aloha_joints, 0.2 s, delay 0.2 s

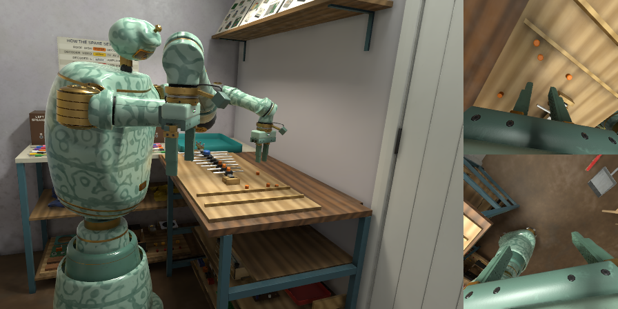R joints 97 -24 59 114 9 163 16, 412 -390 271, 0 0 -100, 0 -100 0, 110. L joints 112 48 -108 90 127 -96 32, 552 292 128, -2 -1 -100, -60 -80 2, 30. Torso joints 252. Base. Camera 597 -1003 440, -13 97 -23, 99 14 6
[1.952, 0.834, -1.883, 1.564, 2.222, -1.684, 0.558, 0.27, 1.690, -0.423, 1.036, 1.995, 0.151, 2.838, 0.280, 1.00, 0.252, 0.000, 0.000, 0.000]

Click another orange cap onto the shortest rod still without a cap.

[1.801, 0.586, -1.795, 1.178, 2.191, -1.670, 0.205, 0.27, 1.691, -0.424, 1.037, 1.996, 0.150, 2.838, 0.280, 1.00, 0.252, 0.000, 0.000, 0.000]
